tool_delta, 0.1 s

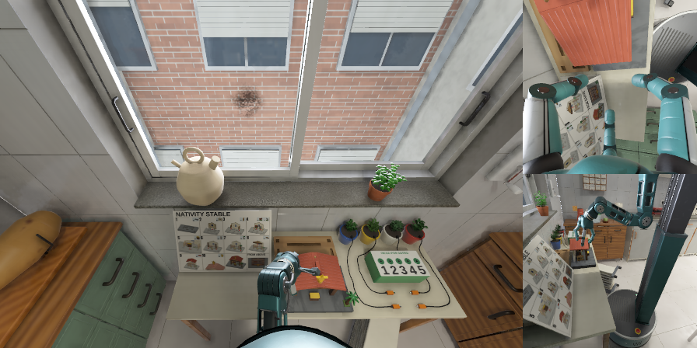R 81 750 273, 4 98 20, -61 18 -77, 74, tips 0 -45 152, 40 23 152, -39 22 152. Base. Head 25 43. Camera 949, 0 68 73, 100 0 0

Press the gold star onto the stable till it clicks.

R485510501492500494501t500501500i500500500m500500501
